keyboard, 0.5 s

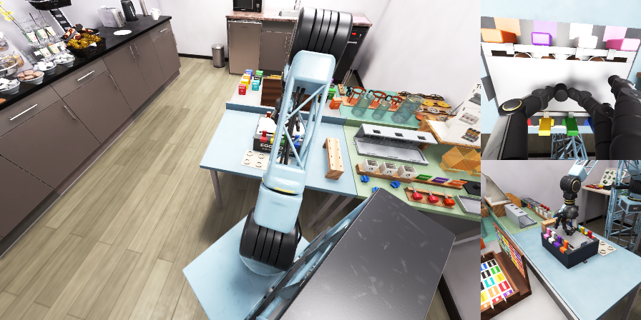R 253 681 846, 4 100 -1, 97 -4 -22, 21, tips 0 -23 175, 30 95 176, 0 22 178, -30 95 176. Camera 1585, 0 77 64, 100 0 0

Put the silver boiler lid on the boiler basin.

> f5 w1 x15
